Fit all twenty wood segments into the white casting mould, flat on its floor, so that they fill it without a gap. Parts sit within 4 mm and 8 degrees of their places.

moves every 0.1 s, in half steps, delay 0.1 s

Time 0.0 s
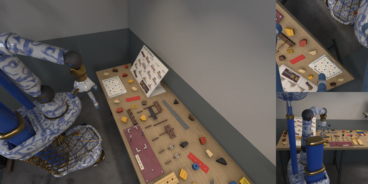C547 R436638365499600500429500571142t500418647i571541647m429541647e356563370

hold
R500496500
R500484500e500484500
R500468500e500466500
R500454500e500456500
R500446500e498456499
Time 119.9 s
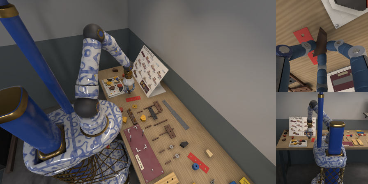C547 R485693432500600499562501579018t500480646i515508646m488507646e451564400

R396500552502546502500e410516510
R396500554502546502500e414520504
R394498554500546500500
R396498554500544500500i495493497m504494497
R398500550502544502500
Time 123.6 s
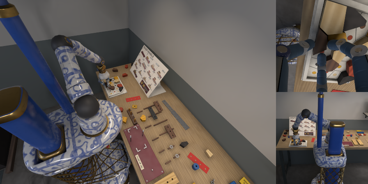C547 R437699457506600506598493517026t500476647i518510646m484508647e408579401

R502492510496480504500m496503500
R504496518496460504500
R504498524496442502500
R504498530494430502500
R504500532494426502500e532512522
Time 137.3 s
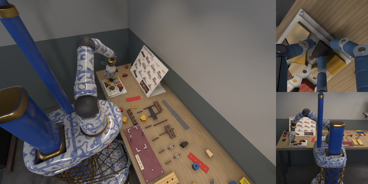C547 R441697479479597508578512561034t500475646i522513646m479512646e433585414

R500500500500500502500t500496500i503502500m496502500
R500500498t500491500i508504500m492505500
R500502498500500502500t500489500i510505500m490506500
hold
R502502500
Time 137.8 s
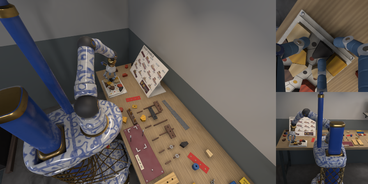C547 R441697479477597508578513561054t500464646i530517646m470517646e433585414

R502504500
R500508500
R500508500
R500508500
R498506500
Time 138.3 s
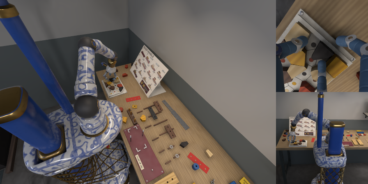C547 R441699479477597508578513561058t500463646i532518646m468518646e434586414

R494502498
R490500498
R488498496
R488500496
R486500494
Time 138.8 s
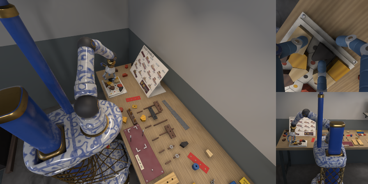C547 R439699478477597508578513561058t500463646i532518646m468518646e433586414

R486500494
R488498494
R490498494
R492500496
R494500498
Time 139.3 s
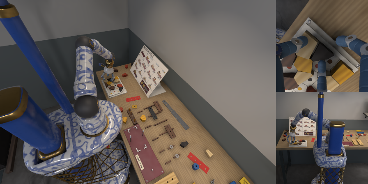C547 R436699477477597508578513561058t500463646i532518646m468518646e431585413

hold
hold
hold
R504492498t500504500i496498500m504498500
R506482498
R506474498t500504500
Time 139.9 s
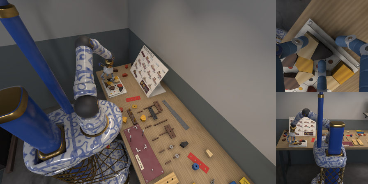C547 R436698476477597508578513561052t500466646i529517646m470517646e431583413

R502472500498500498500t500503499i496498499m504498499
R498484500494500488500t500501500i499500500m501499500
R494498502490502476500t500502500i497499500m503498500
R492506502488502470500t500499501i501500501m499500501
R492506502490502472500i501500501
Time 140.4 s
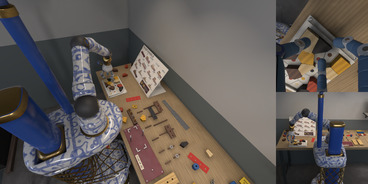C547 R436695476489599503580507560046t500469646i526516646m474515646e426583411

R496504502494500482500
hold
hold
hold
hold
B501503500
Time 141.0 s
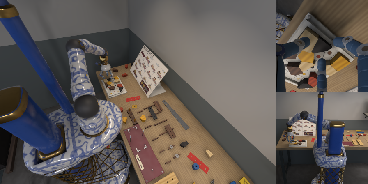C547 R436695477500600500580501560048t500468647i528516647m472516647e418588411

B502509500
B503516500
B504522500
B505528500
B506533500
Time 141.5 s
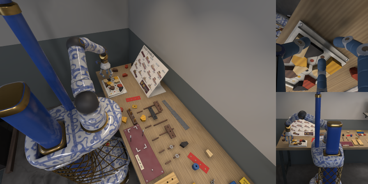C547 R434695484499600500580501560048t500468647i528516647m472516647e417588417

B507537500
B508541500
B509545500
B509547500
B509548501
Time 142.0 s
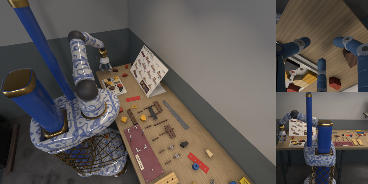C547 R427695509499600500580501560048t500468647i528516647m472516647e410588443

B509548501
B509548500
B509548500
B509546500
B509543500
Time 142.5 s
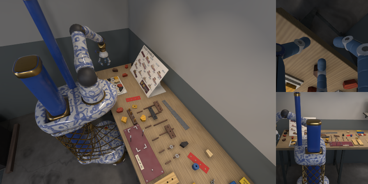C547 R421695532499600500580501560048t500468647i528516647m472516647e405588463

B508538500
B507534500
B505529500
B504524500
B503518500
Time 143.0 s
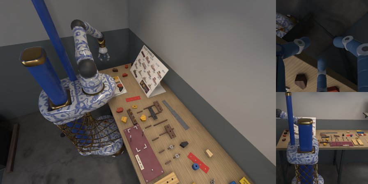C547 R417695550499600499580501560048t500468647i528516647m472516647e400588483

B502511500
hold
hold
hold
hold
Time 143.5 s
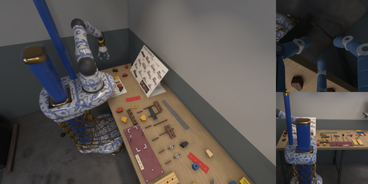C547 R416695554499600500580501560048t500468647i528516647m472516647e398588488

hold
hold
R514500500500494500500
R532500500500488500500
R558500500500478500500
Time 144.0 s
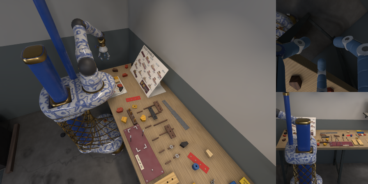C547 R419695554499600500577501563048t500468647i528516647m472516647e400587489

R584498502500468500500
R602498502500462500500
R610500502500460500500
R614500500500458500500
R614500500500456498500e570512510
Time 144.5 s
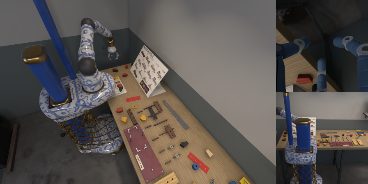C547 R442695554499600499554501584048t500468647i528516647m472516647e414587492

R612500500500456498500e570516508
R612500502500456500500e576520506
R614500502500458500500e578524502
R612500500500458498500e576530502
R612498502498456496500e570540500
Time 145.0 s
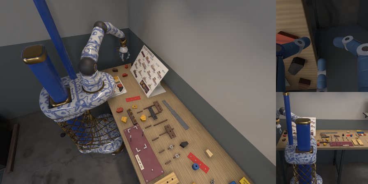C547 R473695555499600499517501599048t500468647i528516647m472516647e435592494

R610498502496456492500
R610502502496458490500
R608500502498458488500
R606500502498458488500
R600502502498462488500
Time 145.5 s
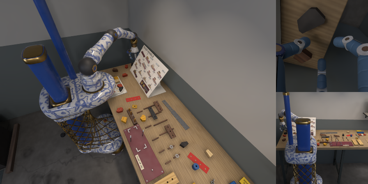C547 R505695556508600497473505596048t500468647i528516647m472516647e457609493

R578508502500470488500
R552512502500480488500
R526514502500490492500
R510512502500496496500
R504506502
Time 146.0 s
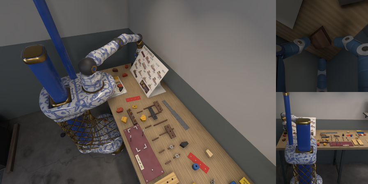C547 R518698556515599498458508590048t500468647i528516647m472516647e465620490

hold
R500500500
hold
hold
R498500500498502486500
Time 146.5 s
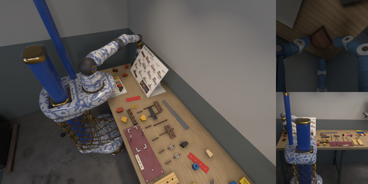C547 R519699556516599498457509590048t500468647i528516647m472516647e465621490

R496500500496502476500
R496496500496500490500
R504496498500500508500
R508500496500500512500
R502500498
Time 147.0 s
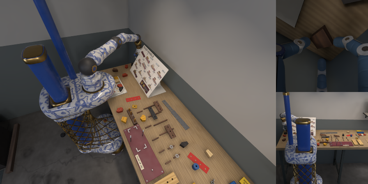C547 R519698556521598496459512590048t500468647i528516647m472516647e462618492

hold
hold
R504506494
R506514490
R504520490
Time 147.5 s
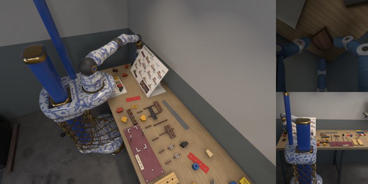C547 R519700555520598496458512590048t500468647i528516647m472516647e463620491

R502524494502502500500
R500520498
R500514498500500500500
hold
hold
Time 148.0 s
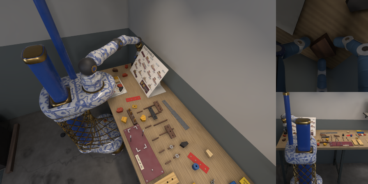C547 R520705554520598496459512590048t500468647i528516647m472516647e463621491

hold
R500500500
Rt500503500i497499500m503499500
Rt500505500i495497500m505498500
Rt500505500
Rt500505500i495497500m505497500
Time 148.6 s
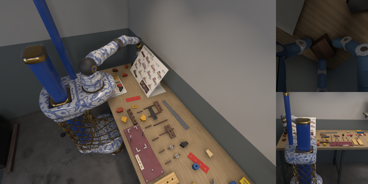C547 R520705554520598496459512590041t500471647i525514647m475514647e464622491

Rt500505500i495497500m505497500
Rt500501500i499499500m501499500
Rt500504499i495497498m505497498
R500496500t500506497i492495496m508495496
R500480500t500511495i487493493m513492493
R500460500t500514494i482490491m517490491
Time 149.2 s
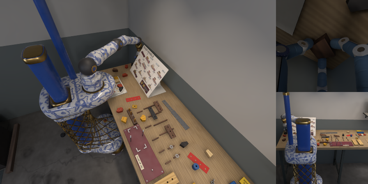C547 R520704554520598496459512590035t500474647i522512647m478513647e463620491

R500438500t500514494
R500422498m517490492
R496416500i484491492
R490418500m516489492
R470426502500500504500
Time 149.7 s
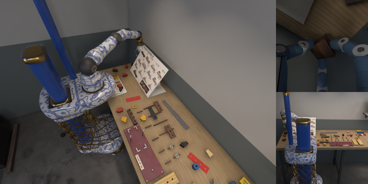C547 R520688554520598497458511590033t500475646i521512646m479513646e462609491

R446436506500500508500
R422460510500500510500
R406486514500500510500e444458506
R414502512500500510500
R434512508500500510500
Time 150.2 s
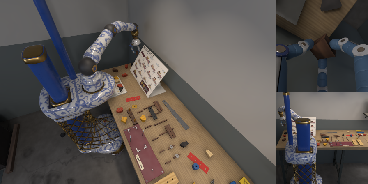C547 R501675557513599497458508590033t500475646i521512646m479513646e450593491

R462530504502500510500
R484552502502500510500
R496566500502498510500
R502566500502498510500
R504552498502500510500
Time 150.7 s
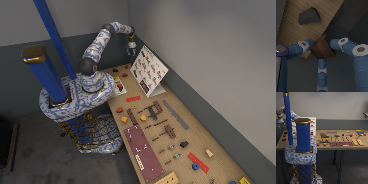C547 R493687557504600499456503590033t500475646i521512646m479513646e451598492

R502534500502500508500
R502516500
R500504500502500502500
Rm515488492
hold
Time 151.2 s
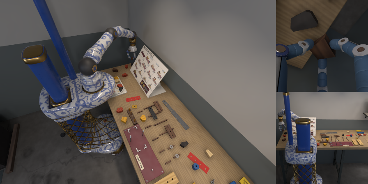C547 R493693557499600500456500590033t500475646i521512646m479513646e454602492

hold
hold
B497501500
B488503500
B480505500
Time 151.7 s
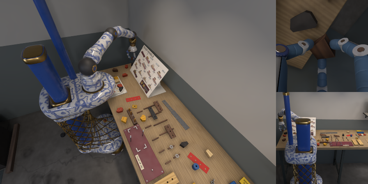C547 R493693557499600500456499590033t500475646i520512646m479512646e454602492

B479505500
B488502500
hold
hold
hold
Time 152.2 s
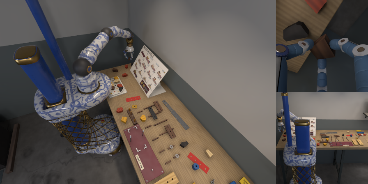C547 R486693556499600500457500590033t500475646i520512646m479512646e446602491

hold
hold
Ri485490493
hold
hold
R496500488500510496500
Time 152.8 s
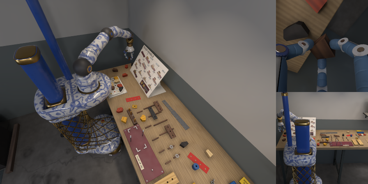C547 R486693556499600500456500590033t500475646i520512646m479512646e447602491

R492500472498524492500
R482498450498542490500
R478498428498560490500
R474498412496574492500
R474500406494580492500
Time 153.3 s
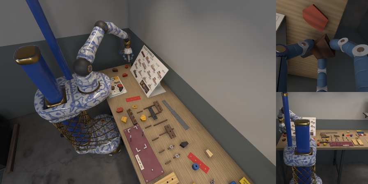C547 R482693543506600498492503600033t500475646i520512646m479512646e438590489

R474500406492582494500e444466494
R474500404490582494500
R476500404488582496500
R476500404488582498500
R476500404488584498500
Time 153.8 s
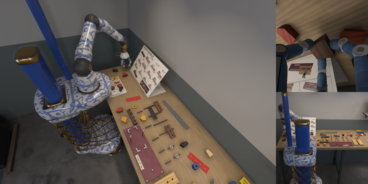C547 R475693514504599484569509572033t500475646i520512646m479512646e424578486

R478500404488582500500e480492496
R478500404488582502500
R480500404488582502500
R480500402488582504500
R480500402490582506500
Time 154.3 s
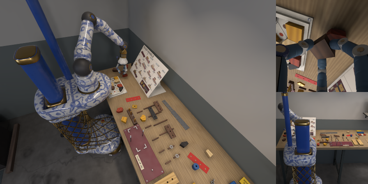C547 R469693490490597476599513510033t500475646i520512646m479512646e421575484

R480500404494578506500e526486488
R482502408498574502500e526482484
R484504426498558500500t500514494i485490492m515487492e526486486
R490506448498540500500e522494492
R494508474500522502500e514502500
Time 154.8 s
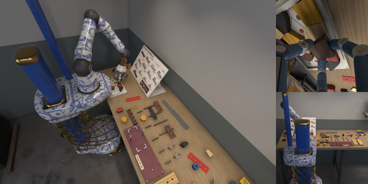C547 R464694468475596485584514448033t500475646i520512646m478512646e428571480

R498508490e508506502
R500506498e504504502
hold
hold
Ri486490493
hold
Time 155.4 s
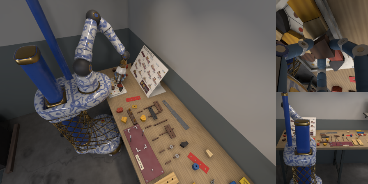C547 R463695466473595487581515443033t500475646i520511646m478512646e430571480

R500502498500498498500
R502504498
R502508500502498498500
R502514500
R500516500
